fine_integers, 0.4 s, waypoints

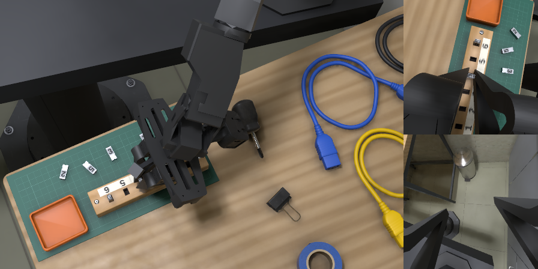R 334 -512 192, 47 29 -83, 48 -88 -4, 66. L 397 140 44, 8 -44 -89, -99 -17 -1, 7. Camera 651 144 944, -32 10 -94, 25 97 2
33407,-51235,19170,-27635,-6863,-8162,6600,39677,13984,4378,21404,-18065,5171,739

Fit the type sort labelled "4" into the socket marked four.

33408,-51240,19165,-27649,-6863,-8177,6600,39641,13969,4053,21415,-18062,5112,0
